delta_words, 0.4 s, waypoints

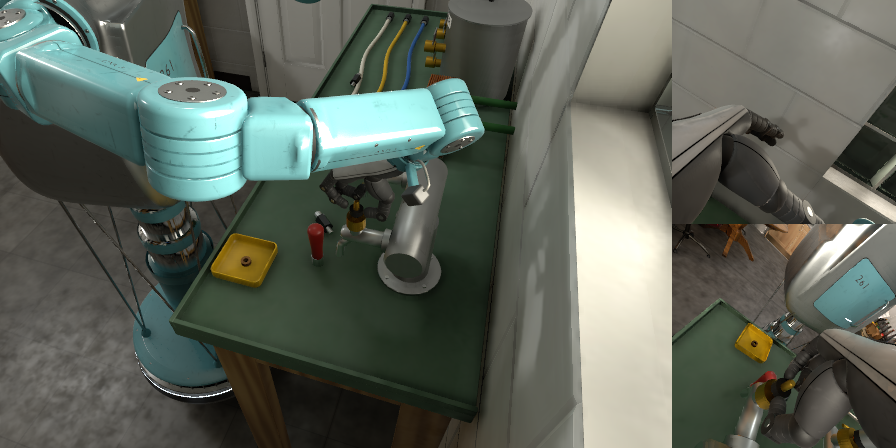R 23 504 486, 0 100 1, -88 -1 47, 14, tips 17 27 107, 17 68 108, 6 44 74. L 61 153 740, 33 35 -88, -94 1 -35, 96, tips 15 12 123, 21 -106 124, 4 -106 125. Base. Camera 704, -1 74 68, 100 2 0

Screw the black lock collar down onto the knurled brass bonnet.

R left 1 near 1 tipnear 1 ccw 32 open 1t500500500i500500500m500500500 L right 0 tipaway 0
